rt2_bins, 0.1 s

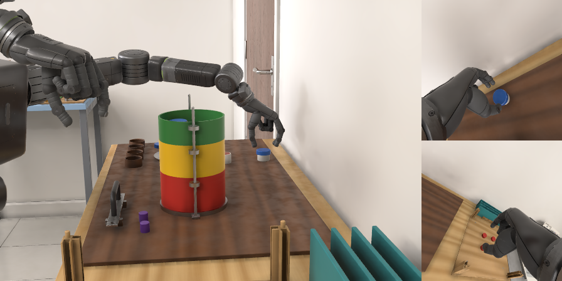R 522 -303 301, 25 4 -97, 95 17 26, 28, tips 15 17 124, 15 77 126, 7 44 74, -10 40 66, -22 39 59. L 648 516 63, 0 0 -100, -89 -45 0, 50, tips 15 -14 124, 23 -79 126, 7 -79 125, -10 -40 66, -21 -39 60. Base. Camera 948 -1037 456, -28 93 -24, 96 28 -2

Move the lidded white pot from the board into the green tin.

0 128 128 128 128 128 128 179 128 128 128 128 128 128 128 128 128 128 128 128 128 128 128 127 127 124 128 128 124 121 128 128 128 128 128 128 128 128 128 128 128 128 128 128 128 128 128 128
